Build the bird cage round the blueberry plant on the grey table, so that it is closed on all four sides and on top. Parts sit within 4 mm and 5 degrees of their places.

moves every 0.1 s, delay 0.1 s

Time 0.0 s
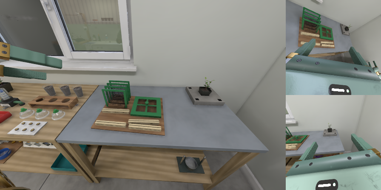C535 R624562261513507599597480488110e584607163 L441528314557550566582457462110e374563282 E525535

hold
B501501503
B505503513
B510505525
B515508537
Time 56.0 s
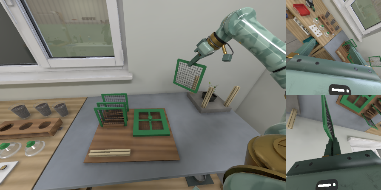C535 R564546384466582546421501439003e615539306 L396528220471550582574457552110e390563147 E465535

R551492517500517500500
R550493520500517500500
R549495523500518500500
R546497528500518500500
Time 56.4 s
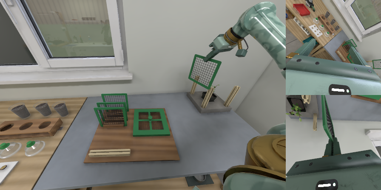C535 R584543391477582553409501459003e615538305 L396528220471550582574457552110e390563147 E465535

R540499533500517499500
R526503533500515499500
R512504528501512499500e477502523
R503502516e489498511
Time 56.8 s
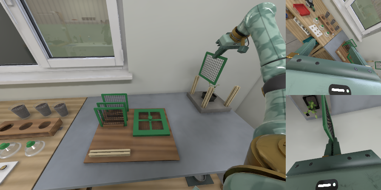C535 R604543405492582556401499486003e605542317 L396528220471550582574457552110e390563147 E465535

R500499505501502499500
R499499501
hold
hold
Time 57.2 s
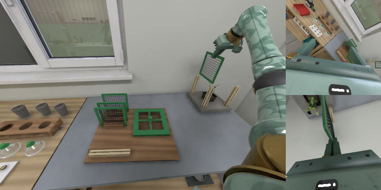C535 R606543409496582557400500492003e603541320 L396528220471550582574457552110e390563147 E465535

hold
hold
R499499499
hold
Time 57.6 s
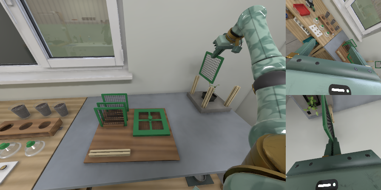C535 R605543409496582557400500492003e602541320 L396528220471550582574457552110e390563147 E465535

hold
R501506499
R501512498499500501500
R501512498
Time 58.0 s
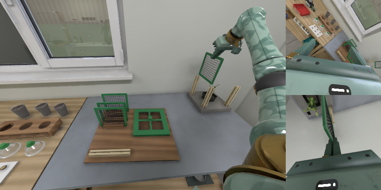C535 R605545409496582557400500492003e603542319 L396528220471550582574457552110e390563147 E465535

R500511499
R500511499
R500509499
R500505499
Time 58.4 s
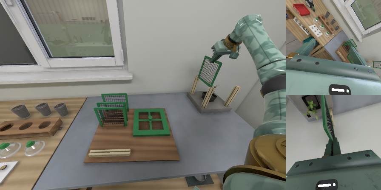C535 R605550408495582556400500492003e607543316 L396528220471550582574457552110e390563147 E465535

hold
R500500500
hold
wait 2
R500511499
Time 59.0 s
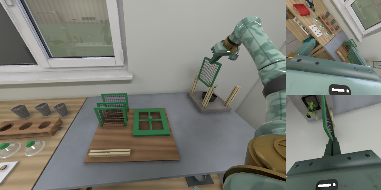C535 R605551408495582556400500492003e608543315 L396528220471550582574457552110e390563147 E465535

R500525499
R501535499
R501541499
R501544499
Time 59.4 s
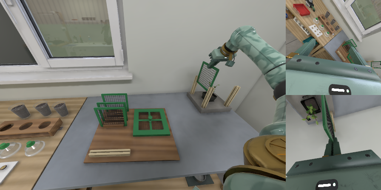C535 R605561408496582557400500492003e612541310 L396528220471550582574457552110e390563147 E465535

R501544499
R501540499
R500533499
R500524499
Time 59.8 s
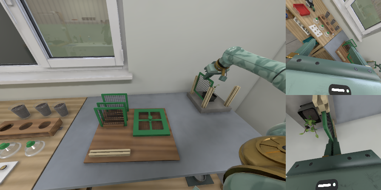C535 R605580408495582557400500492003e615539305 L396528220471550582574457552110e390563147 E465535

R500515499
R500507499
hold
hold
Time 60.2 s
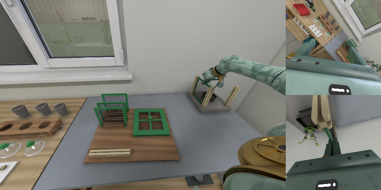C535 R605588408495582557400500492003e616539305 L396528220471550582574457552110e390563147 E465535

hold
R500501500500500500523
hold
hold
hold
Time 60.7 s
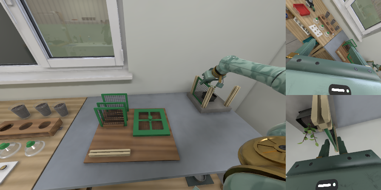C535 R605588408495582557400500492026e615539305 L396528220471550582574457552110e390563147 E465535

hold
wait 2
R498487500500499500500
R492474499500497500500
R476472495500493500500
